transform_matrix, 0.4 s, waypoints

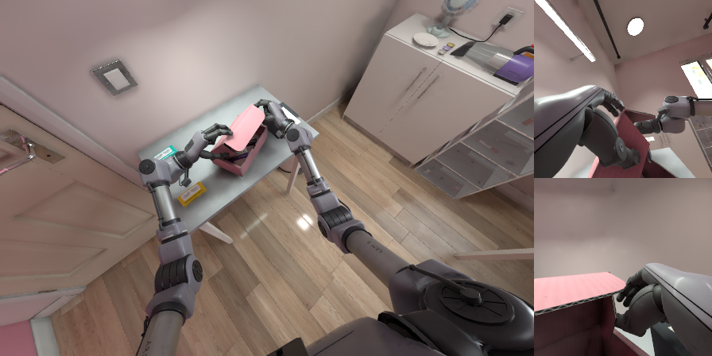R 742 -205 121, 61 67 -42, 75 -32 58, 20, tips 15 29 124, 22 64 125, 5 64 125, -11 40 66, -27 38 59. L 618 -48 152, -1 -90 -43, -36 41 -84, 70, tips 16 -7 124, 24 -91 125, 5 -93 125, -11 -41 60, -27 -38 55. Base. Camera 216 -25 668, 39 -17 -90, -41 -91 0
right matrix: -0.254 0.747 0.614 0.742 0.676 -0.317 0.665 -0.205 0.692 0.584 -0.425 0.121; gripper: 0.020; thumb: 0.015 0.029 0.124; index: 0.022 0.064 0.125; middle: 0.005 0.064 0.125; ring: -0.011 0.040 0.066; little: -0.027 0.038 0.059
left matrix: -0.932 -0.362 -0.013 0.618 -0.146 0.409 -0.901 -0.048 0.332 -0.838 -0.434 0.152; gripper: 0.070; thumb: 0.016 -0.007 0.124; index: 0.024 -0.091 0.125; middle: 0.005 -0.093 0.125; ring: -0.011 -0.041 0.060; little: -0.027 -0.038 0.055
base: 0.000 0.000 0.000

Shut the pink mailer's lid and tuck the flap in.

right matrix: -0.252 0.748 0.614 0.724 0.676 -0.318 0.664 -0.249 0.692 0.583 -0.425 0.138; gripper: 0.049; thumb: 0.016 0.011 0.124; index: 0.023 0.075 0.125; middle: 0.005 0.076 0.125; little: -0.027 0.037 0.060
left matrix: -0.950 -0.299 -0.086 0.603 -0.118 0.603 -0.789 -0.042 0.288 -0.740 -0.608 0.145; gripper: 0.072; thumb: 0.016 -0.006 0.124; index: 0.025 -0.092 0.125; middle: 0.005 -0.094 0.125; ring: -0.011 -0.040 0.062; little: -0.027 -0.038 0.056
base: 0.000 0.001 0.000
